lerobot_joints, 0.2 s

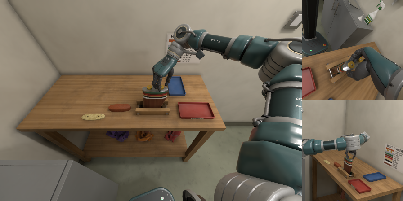R joints 111 54 -113 84 -40 81 92, 522 -203 1002, 2 1 -100, -34 94 0, 33, tips 16 23 124, 24 71 125, 6 71 125, -10 41 64, -21 40 58. Torso joints 649. Base. Head -18 48. Camera 137 -20 1368, 63 -20 -75, -30 -95 1
{"j1.pos": 111.3, "j2.pos": 54.0, "j3.pos": -113.2, "j4.pos": 84.1, "j5.pos": -40.1, "j6.pos": 80.8, "j7.pos": 91.8, "grip.pos": 34, "thumb_x.pos": 15.9, "thumb_y.pos": 23.3, "thumb_z.pos": 123.9, "index_x.pos": 23.6, "index_y.pos": 70.8, "index_z.pos": 125.2, "middle_x.pos": 6.5, "middle_y.pos": 71.2, "middle_z.pos": 124.9, "ring_x.pos": -9.8, "ring_y.pos": 40.6, "ring_z.pos": 63.8, "little_x.pos": -21.3, "little_y.pos": 39.5, "little_z.pos": 58.1, "t1.pos": 648.7, "forward.pos": 0.0, "left.pos": 0.0, "turn_left.pos": 0.0, "pan.pos": -17.6, "tilt.pos": 48.0}

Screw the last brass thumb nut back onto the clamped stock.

{"j1.pos": 109.3, "j2.pos": 45.7, "j3.pos": -112.4, "j4.pos": 76.3, "j5.pos": -40.7, "j6.pos": 96.3, "j7.pos": 69.7, "grip.pos": 34, "thumb_x.pos": 16.0, "thumb_y.pos": 23.5, "thumb_z.pos": 123.9, "index_x.pos": 23.7, "index_y.pos": 70.4, "index_z.pos": 125.2, "middle_x.pos": 6.6, "middle_y.pos": 71.1, "middle_z.pos": 124.9, "ring_x.pos": -9.9, "ring_y.pos": 40.4, "ring_z.pos": 66.1, "little_x.pos": -21.0, "little_y.pos": 39.7, "little_z.pos": 58.7, "t1.pos": 647.8, "forward.pos": 0.0, "left.pos": 0.2, "turn_left.pos": 0.0, "pan.pos": -17.5, "tilt.pos": 48.0}
